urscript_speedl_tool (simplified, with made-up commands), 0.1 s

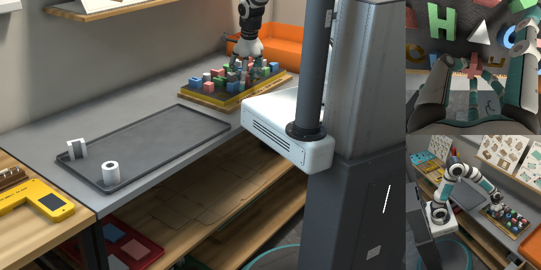R 149 547 1449, -2 98 18, 100 0 9, 33, tips 0 -24 147, 107 -34 135, 14 20 147, -14 20 146, -108 -35 134. Base. Camera 1410, -1 48 88, 100 2 0

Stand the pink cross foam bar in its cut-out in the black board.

speedl(in_tool([0.023, -0.002, 0.045, 0.00, -0.46, -0.01]), a=5)
rq_move(207)
set_thumb([0.000, 0.000, 0.000])
set_index([0.000, 0.000, 0.000])
set_middle([0.000, 0.000, 0.000])
set_ring([0.000, 0.000, 0.000])
set_little([0.000, 0.000, 0.000])
set_base([0.000, 0.000, 0.00])
